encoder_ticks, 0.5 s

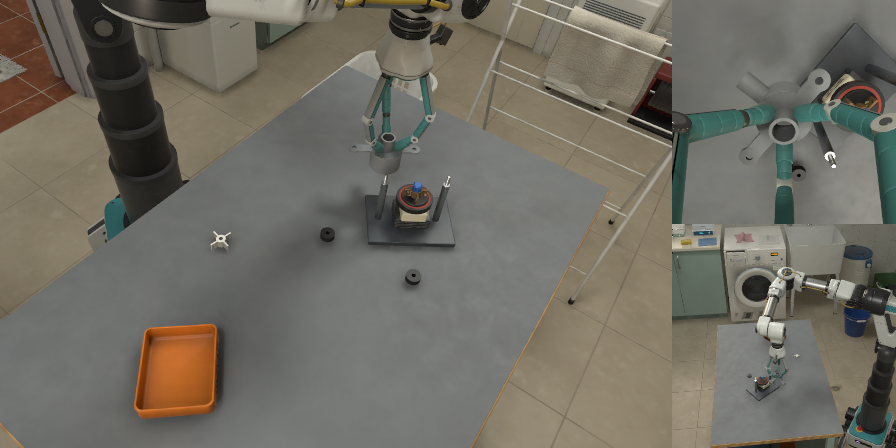R joints -35 99 22 101 -86 76 -65, 414 -469 126, 0 -1 -100, -17 -99 1, 20, tips 0 -15 199, 13 8 199, -16 10 199. Torso joints 428. Base. Camera 64 -1062 706, 27 59 -76, 94 -34 7
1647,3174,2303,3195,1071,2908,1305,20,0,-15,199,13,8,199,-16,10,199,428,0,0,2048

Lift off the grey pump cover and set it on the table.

1519,3244,2282,3232,1067,2745,1385,4,0,-6,197,3,2,195,-5,1,195,426,0,0,2048
